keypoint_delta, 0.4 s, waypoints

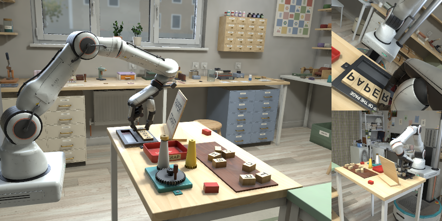R -101 393 1261, 1 100 -1, -94 0 -34, 20, tips 21 38 176, 21 95 177, 9 64 89, -14 61 79, -31 59 72. Camera 435, 1 24 97, 100 -3 0

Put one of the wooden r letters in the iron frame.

R501503499486499496512499505t500503500i500497500m500500500r500500500l501500500
